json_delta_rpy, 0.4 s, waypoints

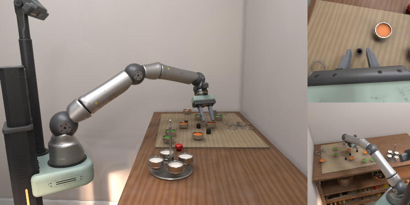R 695 -147 81, -14 -56 -82, -97 25 0, 37. Base. Camera -73 -1094 406, 44 88 -19, 89 -45 -3

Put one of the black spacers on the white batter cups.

{"arm": {"position": {"x": -3.0, "y": -11.5, "z": -53.4}, "rotation": {"roll": 0.0, "pitch": 0.1, "yaw": -0.1}}, "base": {"forward": -0.1, "left": -0.1, "turn_left": 0.0}}
